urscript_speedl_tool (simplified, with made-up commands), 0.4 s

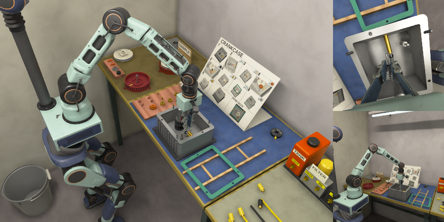R 98 985 928, 1 100 -1, -86 0 -51, 13. Base. Camera 1061, 0 70 72, 100 0 0

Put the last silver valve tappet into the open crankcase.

speedl(in_tool([-0.005, 0.029, 0.004, -0.01, -0.03, 0.00]), a=5)
rq_move(239)
set_base([0.000, 0.000, 0.000])
